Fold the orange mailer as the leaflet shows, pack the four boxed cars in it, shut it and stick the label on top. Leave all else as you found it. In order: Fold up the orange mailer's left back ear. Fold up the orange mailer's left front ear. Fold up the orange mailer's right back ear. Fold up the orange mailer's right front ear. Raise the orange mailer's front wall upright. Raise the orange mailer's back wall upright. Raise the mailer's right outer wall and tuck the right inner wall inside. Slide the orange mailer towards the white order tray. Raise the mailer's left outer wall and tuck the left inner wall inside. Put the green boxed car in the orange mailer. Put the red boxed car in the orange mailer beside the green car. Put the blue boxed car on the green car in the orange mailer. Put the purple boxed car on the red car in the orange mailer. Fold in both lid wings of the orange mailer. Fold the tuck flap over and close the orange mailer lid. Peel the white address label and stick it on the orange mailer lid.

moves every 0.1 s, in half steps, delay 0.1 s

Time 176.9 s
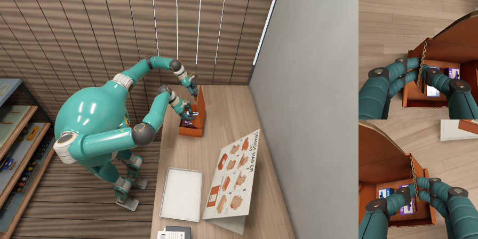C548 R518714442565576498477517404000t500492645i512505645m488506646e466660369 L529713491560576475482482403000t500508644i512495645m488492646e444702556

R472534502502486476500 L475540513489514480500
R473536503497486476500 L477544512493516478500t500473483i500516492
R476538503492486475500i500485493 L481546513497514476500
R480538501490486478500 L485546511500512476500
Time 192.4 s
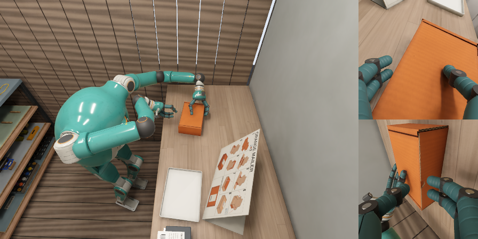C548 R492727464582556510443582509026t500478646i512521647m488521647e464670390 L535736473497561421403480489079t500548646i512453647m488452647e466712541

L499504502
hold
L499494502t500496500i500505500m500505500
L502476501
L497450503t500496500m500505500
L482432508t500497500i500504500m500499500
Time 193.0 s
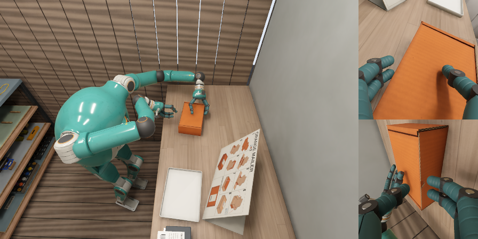C548 R492727464582556510443582509026t500478646i512521647m488521647e464670390 L534730473497561421402481489072t500545646i512457647m488455647e466710542

L475442510t500501500i500501500m500501500
L486468507t500493500i500505500m500506500
Lt500498500i500502500m500502500
Lt500495500i500504500m500504500
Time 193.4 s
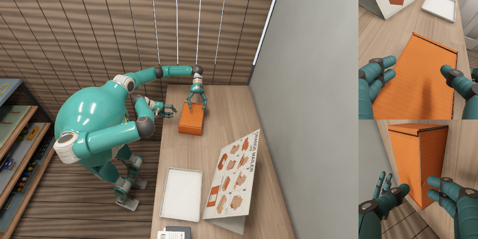C548 R492727464582556510443582509026t500478646i512521647m488521647e464670390 L531722474497561421402481489064t500541646i512460647m488459647e465706545

Lt500501500i500499500m500501500
Li500499500
R500500494 L498500499500498500500t500501500
R499490462492490506500 L494500489506478500500
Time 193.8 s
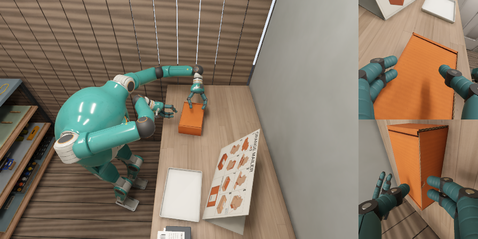C548 R492727464582556510443582509026t500478646i512521647m488521647e464670390 L531722474498561421403481488064t500541646i512460647m488460647e464706545

R498480422484480513500 L488500477514454499500
R495474401481476513500e511448386 L486498470517444499500
R494474397478474513500e500446381 L485496469516442500500e467456529
R497474400477474515500e488450382 L485498469516442500500e482446521
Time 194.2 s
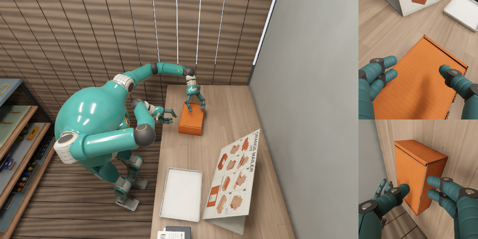C548 R491723444574565515436576488026t500478646i512521647m488521647e466660367 L529722469527569433414486451064t500541646i512460647m488460647e455699552

R498474401479476516500e478452381 L485500469516444500500e502454507
R498476398480476514500e467454385 L485500466514444502500e526468491
R498476401478476513500e453456389 L487498465516442500500e552468479
R497478408480478514500e452462403 L489498470514446499500e567482465
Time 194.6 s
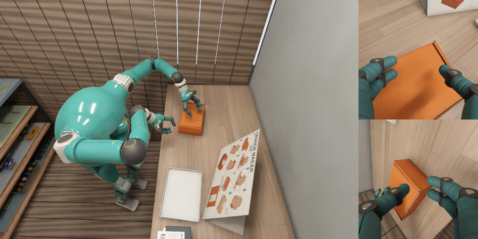C548 R490717422563576517432564464026t500478646i512521647m488521647e459650341 L526722462551575458442494419064t500541646i512460647m488460647e461690551

R498480416481480513500e450468414 L492498475511450499500e578528443
R499478415481478513500e443472419 L494498479508460499500e572552438
R500476408480476511500e434474420 L498496487506480500500e541530461
R498478401478476513500e432480426
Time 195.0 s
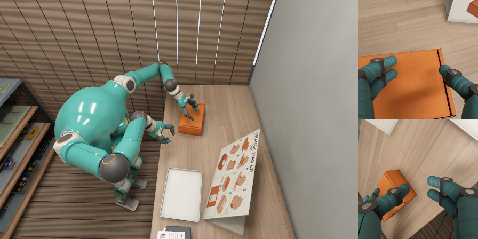C548 R489712400551585515435549442026t500478646i512521647m488521647e446644322 L525721458561576479467500406064t500541646i512460647m488460647e474696541

R495476401477476515500e431484433
R497476400477474515500e433490443
R499476399477474515500
R498476398477474515500
